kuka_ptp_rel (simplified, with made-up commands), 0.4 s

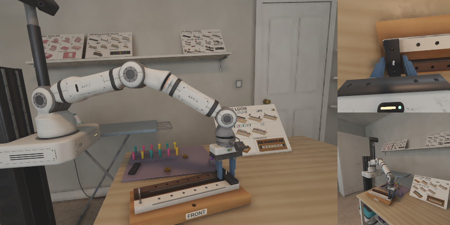R joints 12 74 49 0 56 66, 769 -155 69, 0 0 -100, -98 -21 0, 42. Torso joints 604. Base. Camera 550 -695 406, 2 99 -15, 100 -3 -6

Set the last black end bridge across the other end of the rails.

PTP_REL {A1 -0.05, A2 -1.64, A3 1.29, A4 0.00, A5 0.32, A6 0.05}
GRIP(42.3)
